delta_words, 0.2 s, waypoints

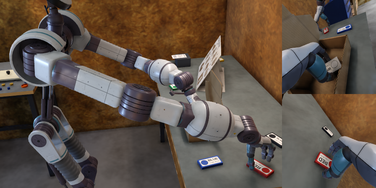R 458 900 996, 8 99 -10, 82 -1 57, 75, tips 21 10 153, 30 106 155, 5 106 155. L 248 916 1335, 0 100 -1, -69 1 73, 48, tips 22 -22 153, 30 -90 154, 6 -91 155. Base. Camera 946, -3 47 88, 100 7 0

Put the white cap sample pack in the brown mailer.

R left 1 near 1 tipaway 0 open 1t500500500i500500500m500500500 L down 6 away 1 tipaway 0 close 6t500499500i500500500m500500500 B501500500
